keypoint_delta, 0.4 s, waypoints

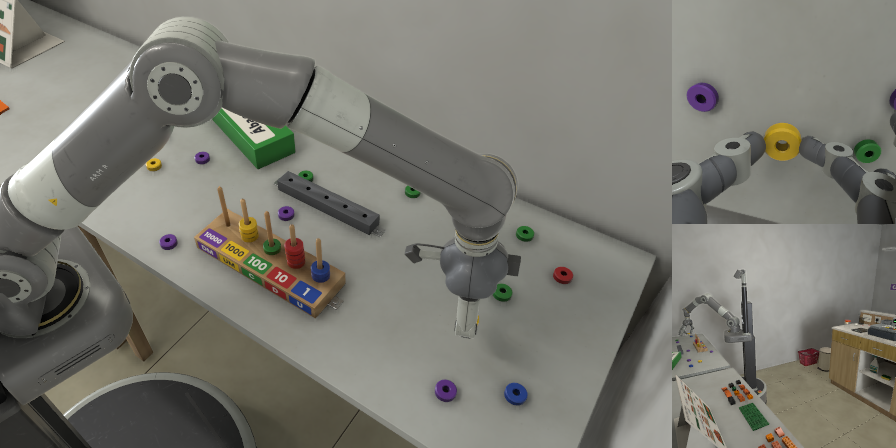R 207 787 525, 10 99 -3, 28 0 96, 28, tips 0 -29 175, 30 99 175, 0 23 177, -30 97 175. Base. Camera 880, -1 73 68, 100 2 0

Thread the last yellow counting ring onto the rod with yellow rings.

R419469547498501514495501484t500517495i500500500m500475491r500498501
